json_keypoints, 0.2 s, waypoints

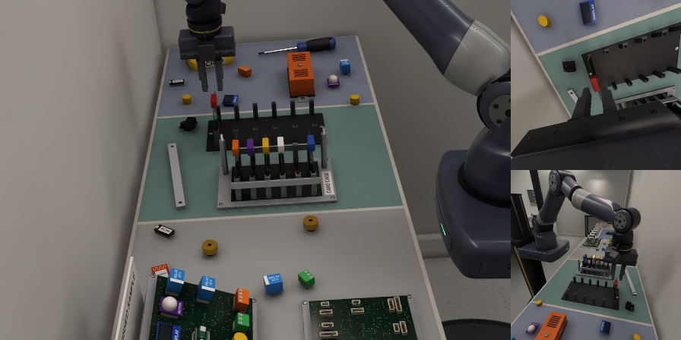R 612 -274 130, 0 0 -100, -100 -8 0, 21. Base. Camera 379 1044 865, 10 -80 -59, -100 -7 -7
{"arm": {"points": [611.6, -273.5, 250.4, 631.8, -271.9, 130.4, 591.3, -275.1, 130.4]}, "base": [0.0, 0.0, 0.000]}

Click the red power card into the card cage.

{"arm": {"points": [611.6, -273.2, 247.7, 631.9, -271.7, 127.8, 591.4, -274.9, 127.7]}, "base": [0.0, 0.1, 0.000]}
